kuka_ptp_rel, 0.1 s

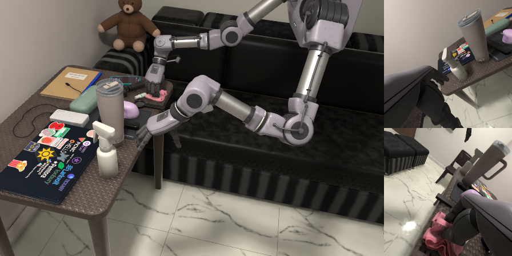R joints 39 -2 44 35 -75 -82, 592 -144 741, 1 0 -100, 23 97 0, 6, tips 14 32 125, 21 53 126, 5 53 126, -11 48 122, -28 48 109. L joints 8 35 109 31 -77 11, 513 424 921, 0 0 -100, -100 0 0, 96, tips 15 12 123, 26 -105 124, 5 -106 125, -16 -106 122, -40 -102 103. Torso joints 464. Base. Camera 409 1306 1665, 1 -79 -61, -100 -5 6

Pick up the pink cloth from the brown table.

R: GRIP(0.0)
